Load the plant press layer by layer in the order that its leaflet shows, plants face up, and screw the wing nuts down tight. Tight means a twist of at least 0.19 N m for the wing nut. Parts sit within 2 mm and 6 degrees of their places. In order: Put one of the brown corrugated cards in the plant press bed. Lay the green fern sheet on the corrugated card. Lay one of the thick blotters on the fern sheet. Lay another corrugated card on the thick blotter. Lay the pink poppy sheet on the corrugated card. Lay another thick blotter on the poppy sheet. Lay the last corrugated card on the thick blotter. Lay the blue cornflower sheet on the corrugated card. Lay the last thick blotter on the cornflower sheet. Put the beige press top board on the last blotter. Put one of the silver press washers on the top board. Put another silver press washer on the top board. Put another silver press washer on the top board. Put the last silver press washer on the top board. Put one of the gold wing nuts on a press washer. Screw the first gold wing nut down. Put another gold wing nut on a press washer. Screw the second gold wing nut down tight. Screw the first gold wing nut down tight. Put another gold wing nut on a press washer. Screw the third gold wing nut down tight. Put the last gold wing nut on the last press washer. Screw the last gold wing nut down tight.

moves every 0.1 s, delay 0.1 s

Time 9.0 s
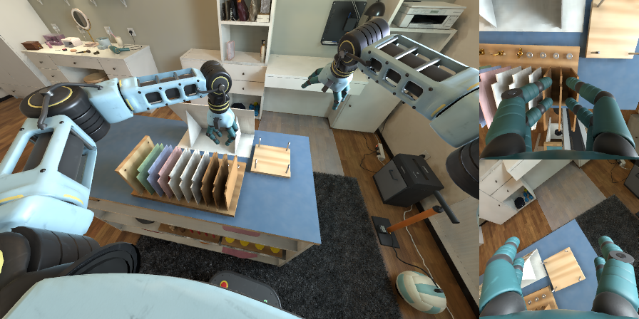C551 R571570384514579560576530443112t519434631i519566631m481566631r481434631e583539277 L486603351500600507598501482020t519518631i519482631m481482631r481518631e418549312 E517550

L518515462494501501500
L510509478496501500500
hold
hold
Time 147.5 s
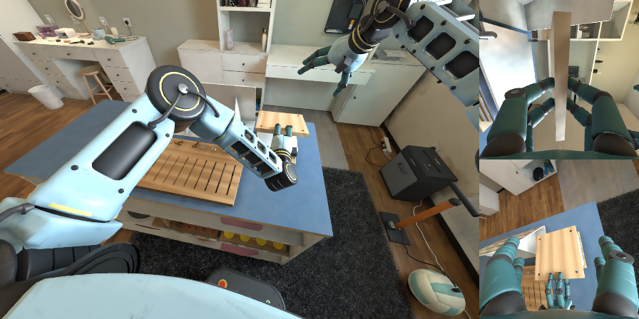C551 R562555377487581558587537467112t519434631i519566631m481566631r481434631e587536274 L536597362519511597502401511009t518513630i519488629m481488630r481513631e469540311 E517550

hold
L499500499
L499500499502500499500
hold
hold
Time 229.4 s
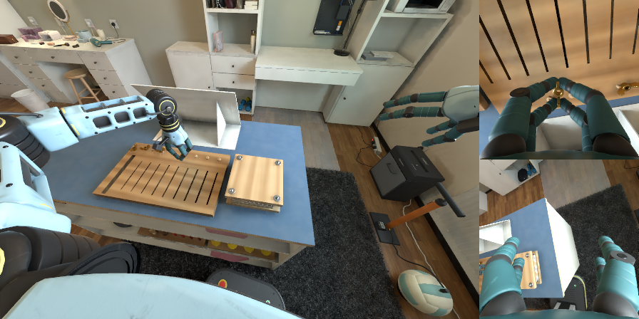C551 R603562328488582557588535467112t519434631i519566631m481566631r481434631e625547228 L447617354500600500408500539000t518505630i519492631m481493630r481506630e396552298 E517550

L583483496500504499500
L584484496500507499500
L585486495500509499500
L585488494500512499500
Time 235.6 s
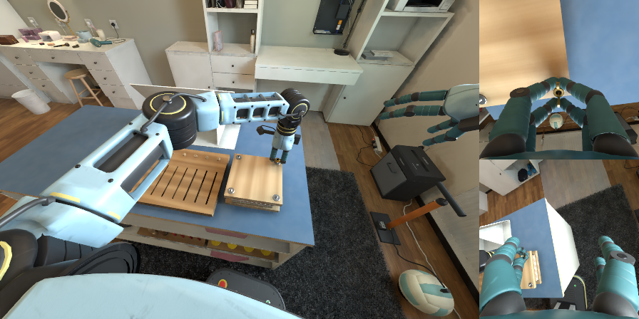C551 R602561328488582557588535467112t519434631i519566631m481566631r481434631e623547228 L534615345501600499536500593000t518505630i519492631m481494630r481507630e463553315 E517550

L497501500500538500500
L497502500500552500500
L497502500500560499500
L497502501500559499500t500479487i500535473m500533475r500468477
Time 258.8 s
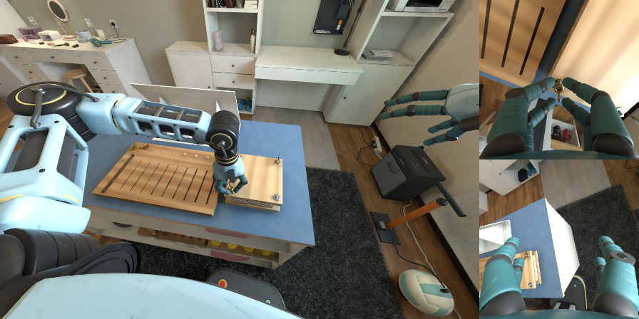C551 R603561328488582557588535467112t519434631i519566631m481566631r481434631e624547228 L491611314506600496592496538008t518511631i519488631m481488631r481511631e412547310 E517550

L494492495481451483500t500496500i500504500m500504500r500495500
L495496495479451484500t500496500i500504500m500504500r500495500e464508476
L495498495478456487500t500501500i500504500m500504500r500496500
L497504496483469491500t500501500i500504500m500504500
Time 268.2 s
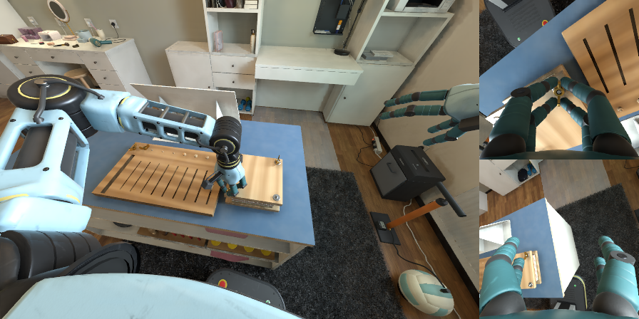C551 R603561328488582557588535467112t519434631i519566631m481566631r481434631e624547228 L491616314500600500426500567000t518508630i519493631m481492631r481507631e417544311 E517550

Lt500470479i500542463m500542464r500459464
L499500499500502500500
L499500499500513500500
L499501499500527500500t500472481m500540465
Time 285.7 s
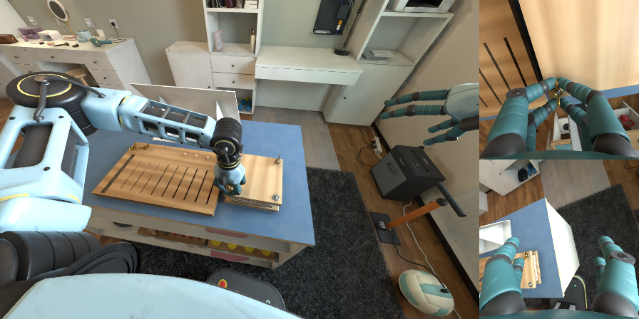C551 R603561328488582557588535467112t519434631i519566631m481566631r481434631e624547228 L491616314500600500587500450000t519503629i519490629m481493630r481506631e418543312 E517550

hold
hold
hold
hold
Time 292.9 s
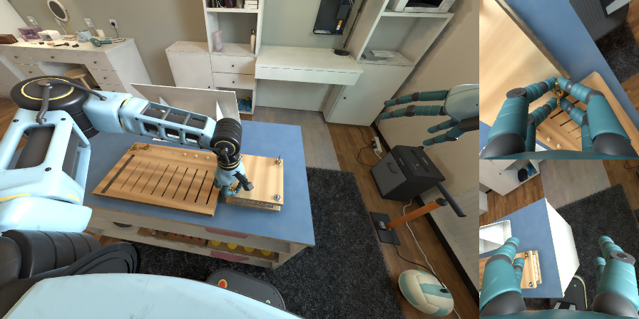C551 R603561328488582557588535467112t519434631i519566631m481566631r481434631e624547228 L491617314500600500419500442000t519504629i519490629m481493630r481506631e417544312 E517550

L500499499500527500500
hold
hold
hold
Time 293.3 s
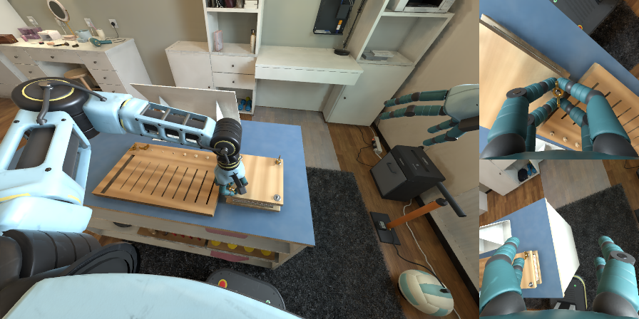C551 R603561328488582557588535467112t519434631i519566631m481566631r481434631e624547228 L491617314500600500409500458000t519504629i519490629m481493630r481506631e417545311 E517550

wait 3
L500498498
hold
hold
L500498499
L500498499
hold
hold
L500498499500508499500
L499498499500515499500t500484491i500531479m500533476r500466473e500496499
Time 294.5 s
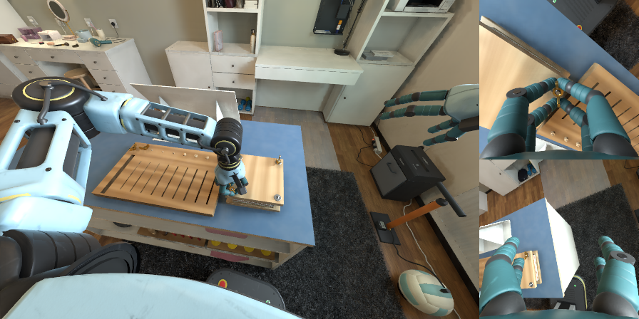C551 R603561328488582557588535467112t519434631i519566631m481566631r481434631e624547228 L492617314499600500409499458000t519504629i519490629m481493630r481506631e417545312 E517550

L499499499500515499500t500494497i500512495m500513494r500487493
L499499499t500501500i500499500m500499500r500501500
Lt500503500i500497500m500497500r500503500
Lt500505500i500496500m500495500r500504500
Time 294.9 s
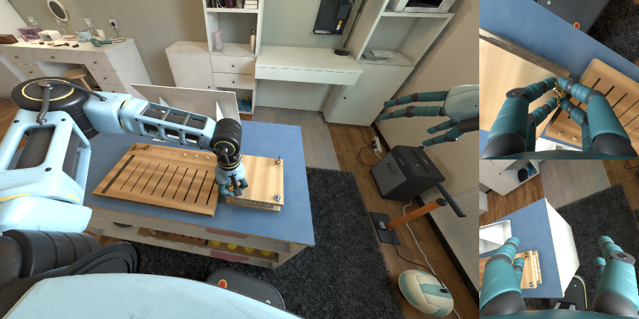C551 R603562328488582557588535467112t519434631i519566631m481566631r481434631e624547227 L492617314500600500404500472003t519506630i519487630m481491631r481510631e417545311 E517550

Lt500509500i500493500m500493500r500507499
Lt500508501i500493500
Li500497501r500504500
L499500499i500502501
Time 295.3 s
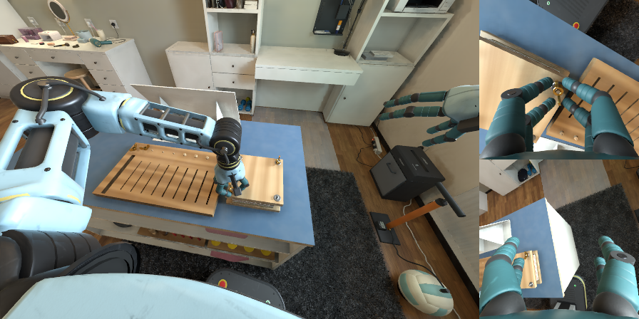C551 R603562328488582557588535467112t519434631i519566631m481566631r481434631e624547228 L492616314500600500404500472018t519515630i519481630m481485631r481516631e417545312 E517550

L499495499500496500500t500501501
L499490499500490500500
L500488499500480500500
L500488499500469500500
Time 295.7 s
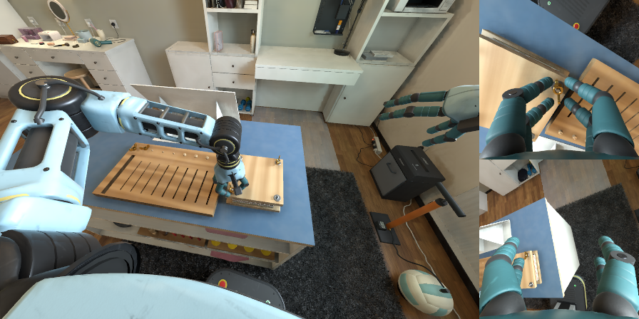C551 R603562328488582557588535467112t519434631i519566631m481566631r481434631e624547228 L491614314500600500407500463016t519516631i519484631m481484631r481516631e417544311 E517550

L500492499500452500500e501491498
L499496499500438500500
L499499499500428500500
L499500499500424500500
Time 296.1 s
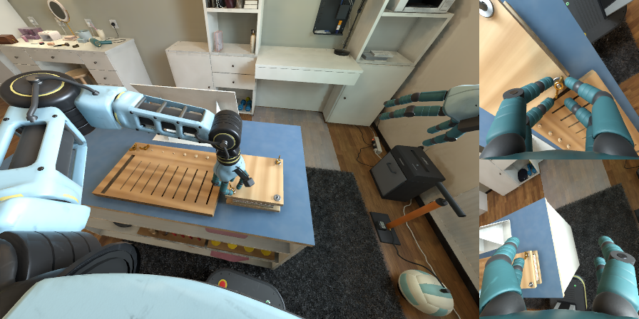C551 R603561328488582557588535467112t519434631i519566631m481566631r481434631e624547228 L492611314500600500436500423016t519516631i519484631m481484631r481516631e417541311 E517550

L499501500500422500500e502493499
L499501500500422500500
L499501500500421500500
L499501499500421500500
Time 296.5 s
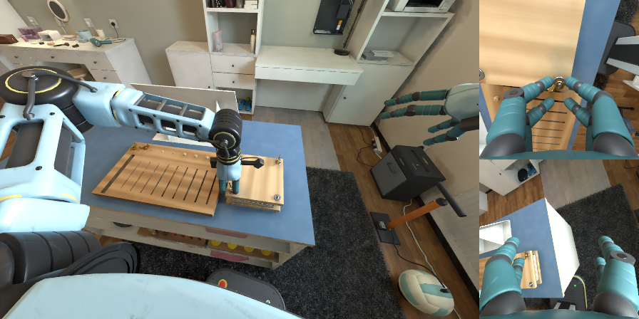C551 R603561328488582557588535467112t519434631i519566631m481566631r481434631e624547228 L492611314500600500527500404016t519516631i519484631m481484631r481516631e417540311 E517550

L499501499500421500500e502493499
L499501499500422500500
L499500499500422500500
L500501499500424500500
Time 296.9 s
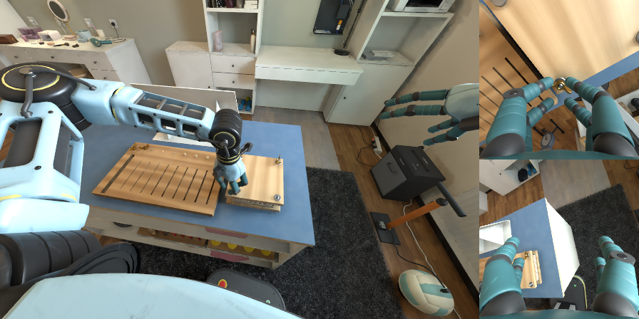C551 R603561328488582557588535467112t519434631i519566631m481566631r481434631e624547228 L492611314500600500587500450016t519516631i519484631m481484631r481516631e417538310 E517550

L500504499500436500500
L499508499500451500500e503496500
L499511499500469500500
L499513499500482500500t500499500
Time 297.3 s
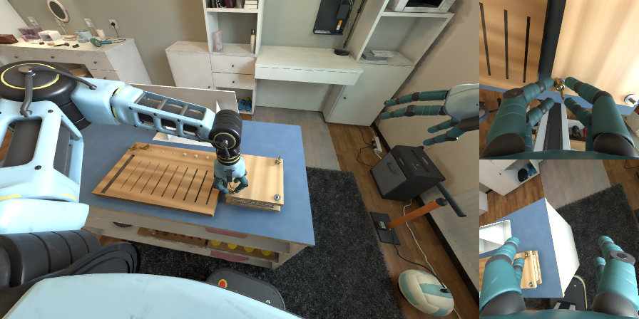C551 R603561328488582557588535467112t519434631i519566631m481566631r481434631e624547228 L492613314500600500598500520016t519516631i519484631m481484631r481516631e418538311 E517550

L499511499500491500500t500495498i500507498m500506498r500493498
L499509500t500495500i500504500m500504500r500495500
L499505500t500496500i500504500
Lt500497501i500503501m500502501r500502501
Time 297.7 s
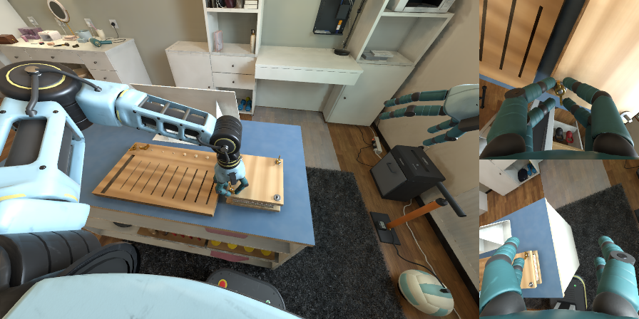C551 R603561328488582557588535467112t519434631i519566631m481566631r481434631e624547228 L492616314500600499596500528007t519511631i519488630m481488630r481513631e419539311 E517550

Lt500496500i500504500m500503500
Lt500495500i500504500m500504500
Lt500495500i500499500m500504501
Lt500501500m500504501
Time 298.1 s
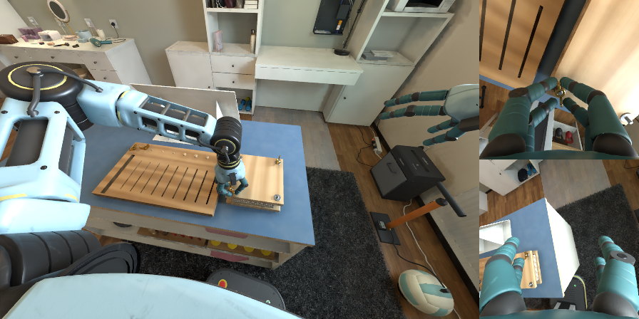C551 R603561328488582557588535467112t519434631i519566631m481566631r481434631e624547228 L492616314500600500596500528002t519507632i519490631m481492631r481515631e419539311 E517550

Lm500504501
Lt500487494i500519491m500516491r500482492
Lt500475486i500535478m500530477r500466479
L499501499500501500500t500469478i500542465m500538464r500458467
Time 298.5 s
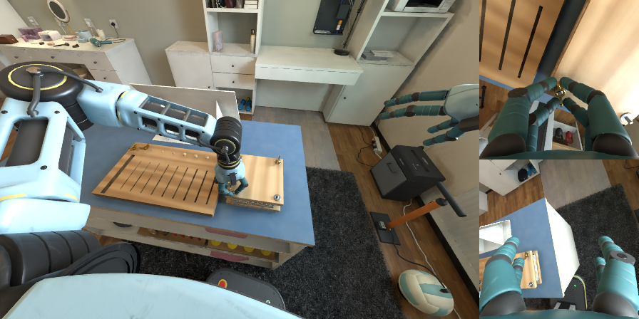C551 R603561328488582557588535467112t519434631i519566631m481566631r481434631e624547228 L492616314500600499596500528000t519506631i519491630m481496630r481511630e419539311 E517550

L499500499500506500500m500537466r500460468
L499500499500511500500
L499500499500511500500
Li500541465
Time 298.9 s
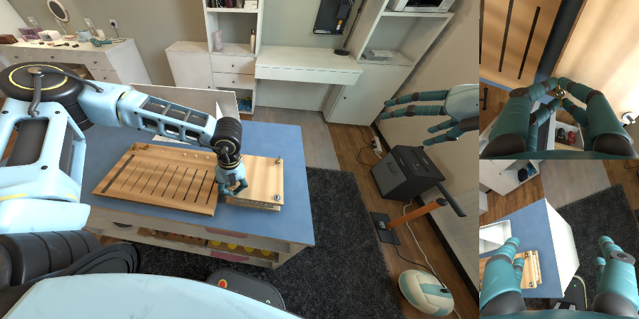C551 R603561328488582557588535467112t519434631i519566631m481566631r481434631e624547228 L492616314500600500598500521000t519505630i519492630m481497630r481510630e419539311 E517550

hold
hold
hold
L499500499500509500500
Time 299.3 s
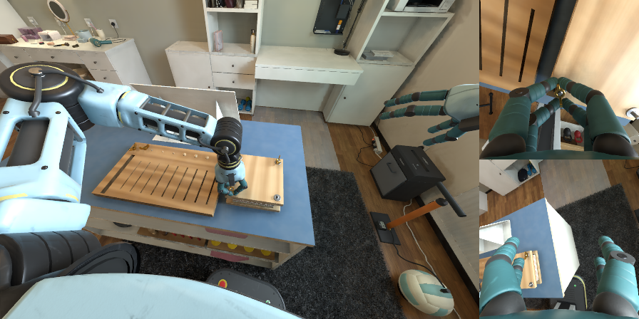C551 R603561328488582557588535467112t519434631i519566631m481566631r481434631e624547228 L492616314500600500598500517000t519505630i519492630m481497630r481510630e419539311 E517550

L499500499500515500500
L499500499500515500500
hold
hold
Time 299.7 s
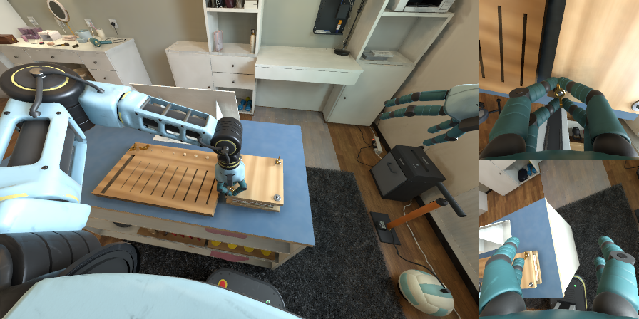C551 R603561328488582557588535467112t519434631i519566631m481566631r481434631e624547228 L492616314500600500600500504000t519505630i519492630m481497630r481510630e419539311 E517550

hold
L499500499500501500500
hold
Li500542464m500536467
hold
L499500499500505500500
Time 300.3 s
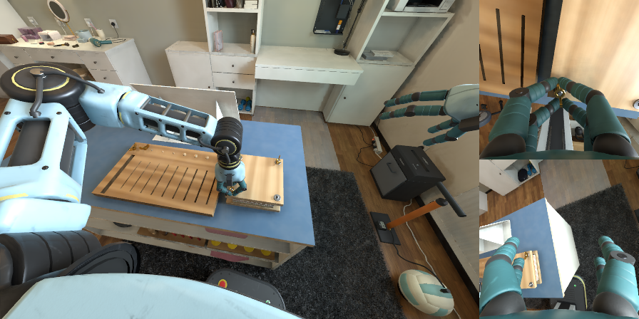C551 R603561328488582557588535467112t519434631i519566631m481566631r481434631e624547228 L492616314499600500600501503000t519505630i519492630m481497630r481510630e419540311 E517550

L499500499500512500500
L499500499500515500500
L499500499500512499500
hold
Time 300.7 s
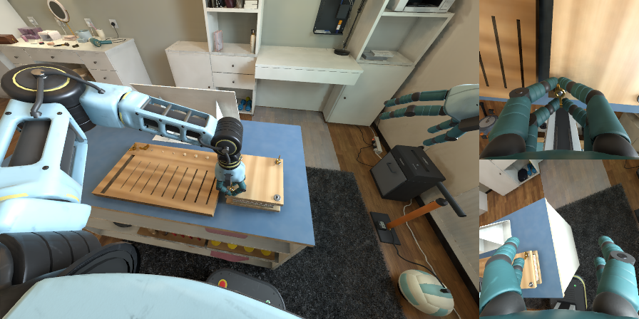C551 R603561328488582557588535467112t519434631i519566631m481566631r481434631e624547228 L492616314499600500600501490000t519505630i519492630m481497630r481510630e419540311 E517550

hold
hold
hold
L498500498500508500500m500536468
L498500498500515500500
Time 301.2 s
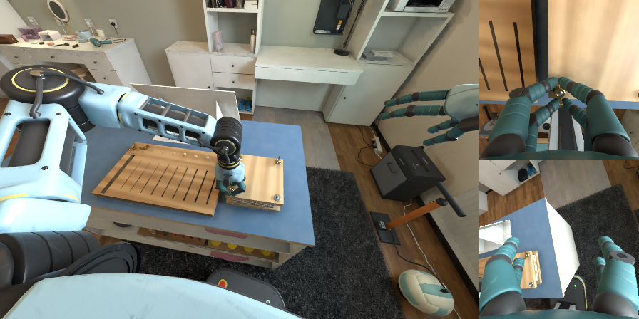C551 R603561328488582557588535467112t519434631i519566631m481566631r481434631e624547228 L492616314500600500599500487000t519505630i519492630m481497630r481510630e418540311 E517550

L498500498500515500500
hold
hold
hold
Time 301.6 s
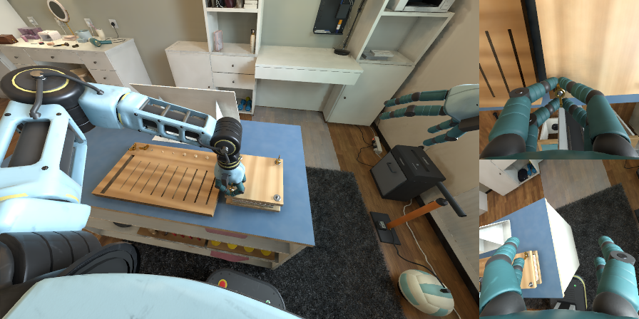C551 R603561328488582557588535467112t519434631i519566631m481566631r481434631e624547227 L492616314500600500597500474000t519505630i519492630m481497630r481510630e418540311 E517550

L498500498500501500500
hold
L498500498500505500500
L498500498500512500500
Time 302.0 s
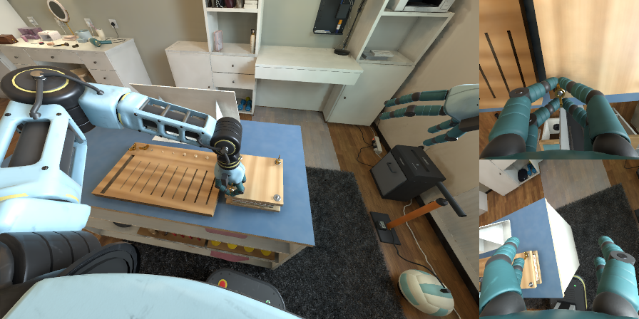C551 R603561328488582557588535467112t519434631i519566631m481566631r481434631e624547227 L492616314500600500596500473000t519505630i519492630m481497630r481510630e418540311 E517550

L498500498500515500500
L498500498500512500500i500542463m500535469
hold
hold
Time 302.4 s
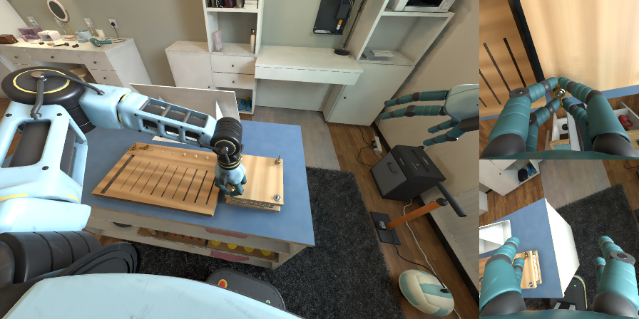C551 R603561328488582557588535467112t519434631i519566631m481566631r481434631e624547227 L492616314500600500592500461000t519505630i519492630m481497630r481510630e418541311 E517550

hold
hold
L498500498500509500500e501495499
L498500498500515500500
L498500498500515500500
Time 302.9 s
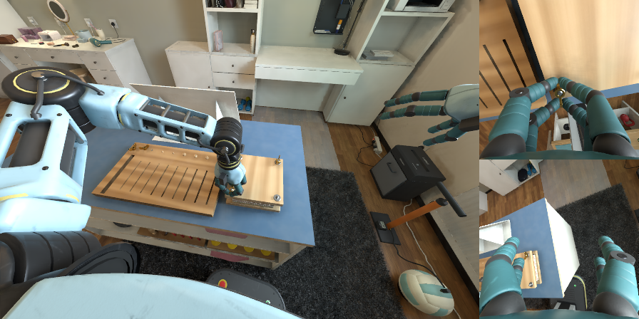C551 R603561328488582557588535467112t519434631i519566631m481566631r481434631e624547227 L492616314500600500590500457000t519505630i519492630m481497630r481510630e418540311 E517550

L498500498500510500500
hold
hold
hold
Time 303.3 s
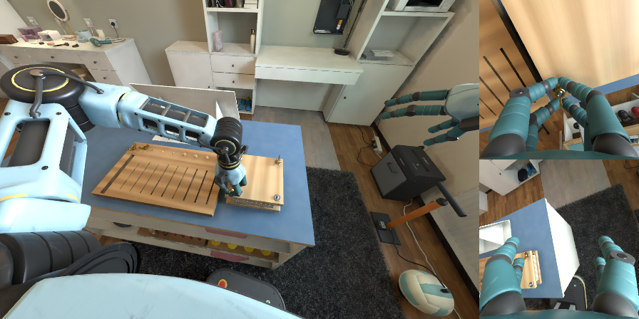C551 R603561328488582557588535467112t519434631i519566631m481566631r481434631e624547227 L492616314500600500585500447000t519505630i519492630m481497630r481510630e418540311 E517550

L498500498500508500500
L498500498500515500500
L498500498500515500500
hold
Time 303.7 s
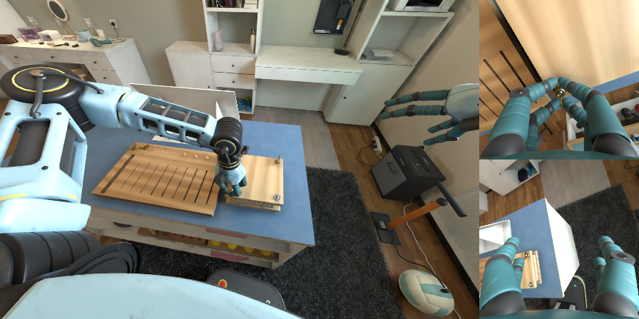C551 R603561328488582557588535467112t519434631i519566631m481566631r481434631e624547227 L492616314500600500579500438000t519505630i519492630m481497630r481510630e418540311 E517550

Lt499471479i500542462m500535470
hold
hold
L497500498500509500500
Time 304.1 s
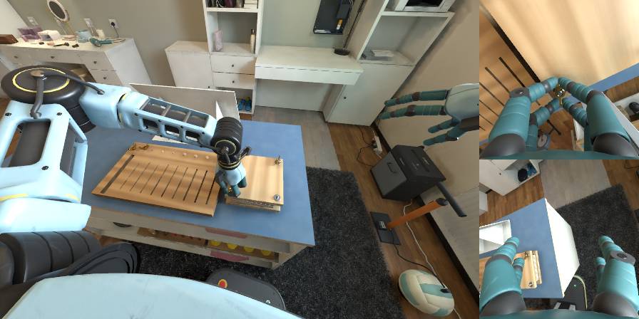C551 R603561328488582557588535467112t519434631i519566631m481566631r481434631e624547227 L492616314500600500577500436000t519505630i519492630m481497630r481510630e418540311 E517550

L497500498500515500500
L497500498500515500500
L498500498500510500500
hold
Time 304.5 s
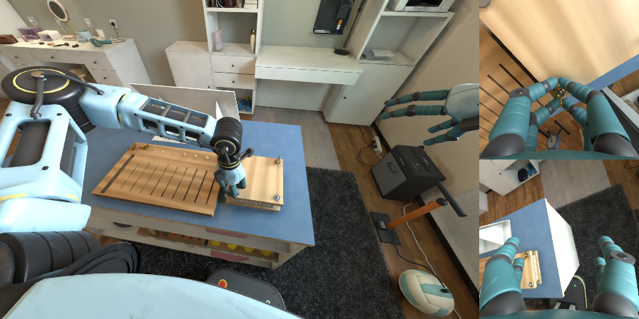C551 R603561328488582557588535467112t519434631i519566631m481566631r481434631e624547227 L492616314500600500567500426000t519505630i519492630m481497630r481510630e418541311 E517550

hold
hold
L498500499500508500500
L498500499500515500500
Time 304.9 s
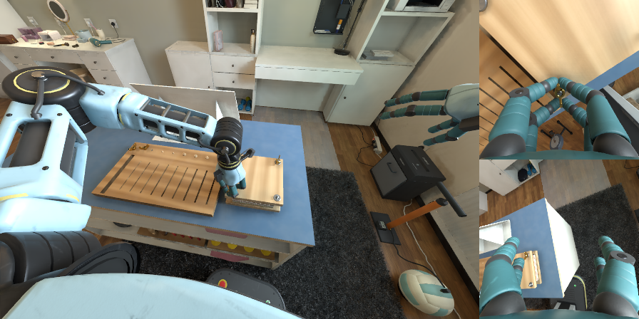C551 R603561328488582557588535467112t519434631i519566631m481566631r481434631e624547227 L492616314500600500564500423000t518505630i519492630m481497630r481510630e418541311 E517550

L498500498500515500500
hold
Li500542461m500535471
hold
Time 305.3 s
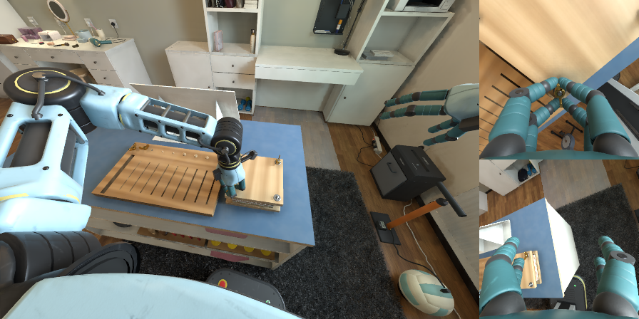C551 R603561328488582557588535467112t519434631i519566631m481566631r481434631e624547227 L492616314500600500555500417000t518505630i519492630m481497630r481510630e418541311 E517550

L497500499500501500500
hold
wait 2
L497500499500508500500
L497500498500515500500
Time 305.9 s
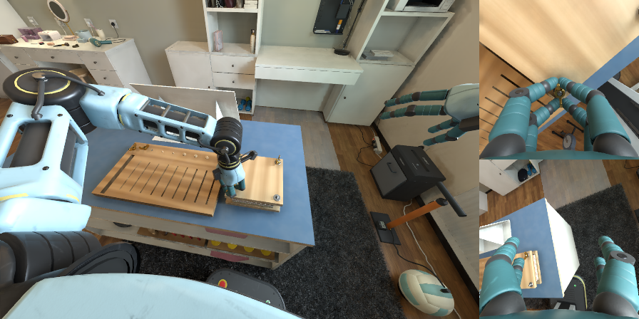C551 R603561328488582557588535467112t519434631i519566631m481566631r481434631e624547228 L492616314500600500554500416000t518505630i519492630m481497630r481510630e418541311 E517550

L498500498500515500500
L498500498500510500500
hold
hold
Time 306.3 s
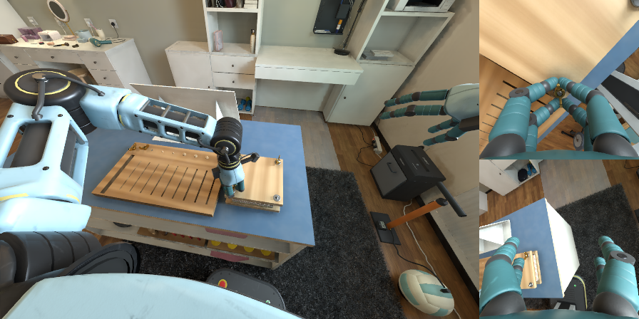C551 R603561328488582557588535467112t519434631i519566631m481566631r481434631e624547228 L492616314500600500543500409000t518505630i519492630m481497630r481510630e418541311 E517550

hold
L498499499500509500500e500495499
L498499499500515500500
L498500499500515500500m500534472r500461469
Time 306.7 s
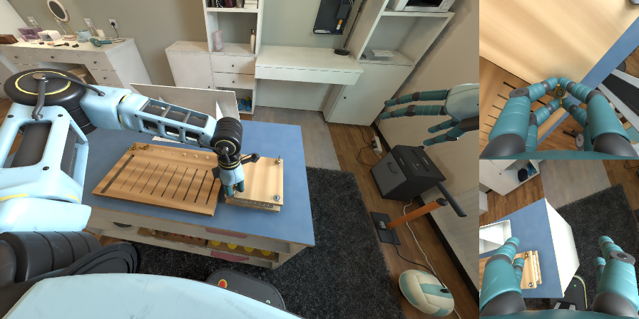C551 R603561328488582557588535467112t519434631i519566631m481566631r481434631e624547228 L492616314500600500536500407000t518505630i519492630m481497630r481510630e418541311 E517550

L498500499500510500500
hold
hold
hold
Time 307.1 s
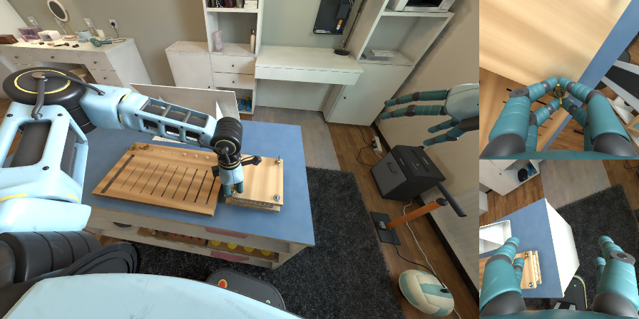C551 R603561328488582557588535467112t519434631i519566631m481566631r481434631e624547228 L492616314500600500528500404000t518505630i519492630m481497630r481510630e418541311 E517550

L498499499500508500500
L497499499500515500500
L497500499500515500500
hold
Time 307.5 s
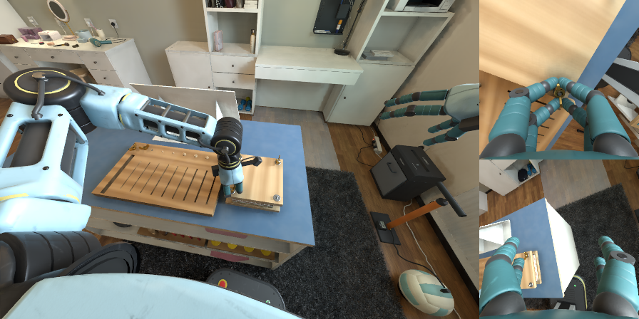C551 R603561328488582557588535467112t519434631i519566631m481566631r481434631e624547228 L492616314500600500520500402000t518505630i519492630m481497630r481510630e418541311 E517550

hold
hold
L498499499500501500500
hold
hold
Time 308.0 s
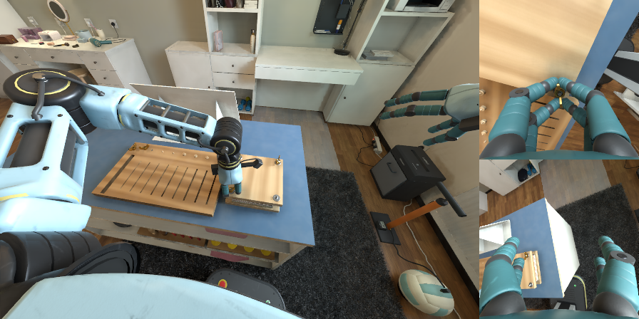C551 R603561328488582557588535467112t519434631i519566631m481566631r481434631e624547228 L492616314500600500514500401000t518505630i519492630m481497630r481510630e418541311 E517550

hold
L498500498500508500500
L498500498500515500500
L498499498500515500500i500543460m500534473
L498499499500510500500
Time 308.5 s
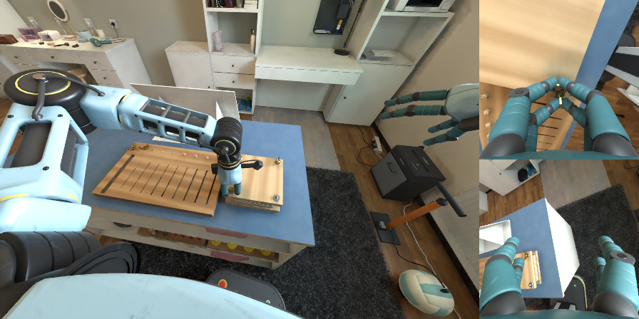C551 R603561328488582557588535467112t519434631i519566631m481566631r481434631e624547228 L492616314500600500502500400000t518505630i519492630m481496630r481510630e418542311 E517550

hold
hold
hold
hold
L498500499500509500500
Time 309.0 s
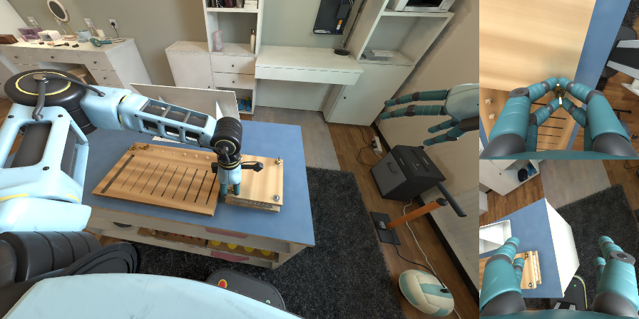C551 R603561328488582557588535467112t519434631i519566631m481566631r481434631e624547228 L492616314500600500499500400000t518505630i519492630m481496630r481510630e418542311 E517550

L498500499500516500500
L498500499500516500500
hold
hold
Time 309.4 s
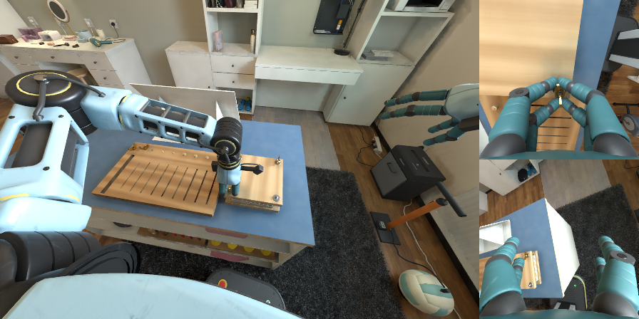C551 R603561328488582557588535467112t519434631i519566631m481566631r481434631e624547228 L492616314500600500485500401000t518505630i519492630m481496630r481510630e418542311 E517550

hold
hold
L498499499500509500500
L498499499500517500500e500495499
L498499499500517500500
